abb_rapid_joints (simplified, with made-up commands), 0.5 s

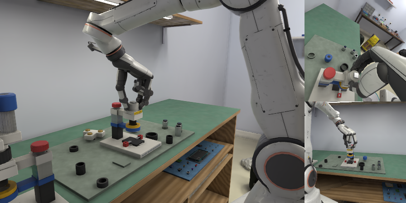R joints -23 11 92 -70 109 82, 569 71 180, 4 1 -100, 2 -100 -1, 30, tips 20 41 175, 34 93 177, 8 93 177, -14 61 80, -31 59 72. Torso joints 328. Base. Camera -117 462 359, 80 -56 -21, -57 -82 1
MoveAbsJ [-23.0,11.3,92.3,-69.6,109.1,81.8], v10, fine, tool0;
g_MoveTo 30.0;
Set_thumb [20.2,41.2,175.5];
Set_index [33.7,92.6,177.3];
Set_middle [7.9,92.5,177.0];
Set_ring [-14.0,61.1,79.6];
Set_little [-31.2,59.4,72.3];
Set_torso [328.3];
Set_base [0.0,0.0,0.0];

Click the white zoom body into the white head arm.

MoveAbsJ [-22.9,11.5,91.2,-70.4,111.4,79.5], v10, fine, tool0;
g_MoveTo 15.2;
Set_thumb [24.9,77.8,162.7];
Set_index [31.1,75.1,172.4];
Set_middle [8.2,74.3,170.5];
Set_ring [-14.2,61.4,79.3];
Set_little [-30.7,59.4,72.4];
Set_torso [327.2];
